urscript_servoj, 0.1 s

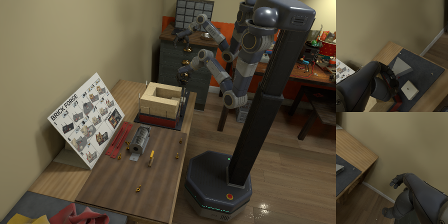R joints 70 28 -43 105 32 -88 -14, 460 -384 263, 0 0 -100, 100 0 0, 64, tips 15 7 125, 24 86 125, 6 86 125, -10 40 66, -21 39 59. L joints -43 7 -7 101 -20 -77 34, 381 -58 164, 0 1 -100, -97 26 0, 19, tips 15 -31 124, 24 -65 125, 6 -64 125, -10 -43 56, -22 -42 51. Torso joints 741. Base. Camera 278 1178 832, 12 -80 -59, -98 -20 8
servoj([1.2141, 0.4893, -0.7556, 1.8275, 0.5670, -1.5275, -0.2422]) # right
rq_move(85) # right
set_thumb([0.015, 0.007, 0.125]) # right
set_index([0.024, 0.086, 0.125]) # right
set_middle([0.006, 0.086, 0.125]) # right
set_ring([-0.010, 0.040, 0.066]) # right
set_little([-0.021, 0.039, 0.059]) # right
servoj([-0.7473, 0.1224, -0.1199, 1.7617, -0.3489, -1.3473, 0.5883]) # left
rq_move(205) # left
set_thumb([0.015, -0.031, 0.124]) # left
set_index([0.024, -0.065, 0.125]) # left
set_middle([0.006, -0.064, 0.125]) # left
set_ring([-0.010, -0.043, 0.056]) # left
set_little([-0.022, -0.042, 0.051]) # left
set_torso([0.741])
set_base([0.000, 0.000, 0.0000])

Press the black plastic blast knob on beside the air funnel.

servoj([1.2139, 0.4897, -0.7553, 1.8258, 0.5677, -1.5268, -0.2428]) # right
set_thumb([0.015, 0.007, 0.124]) # right
set_ring([-0.010, 0.040, 0.065]) # right
servoj([-0.7396, 0.0663, -0.1225, 1.6301, -0.3735, -1.1650, 0.6572]) # left
rq_move(245) # left
set_thumb([0.016, -0.049, 0.118]) # left
set_index([0.022, -0.054, 0.122]) # left
set_middle([0.006, -0.055, 0.122]) # left
set_little([-0.021, -0.041, 0.051]) # left
set_base([0.000, 0.000, 0.0001])
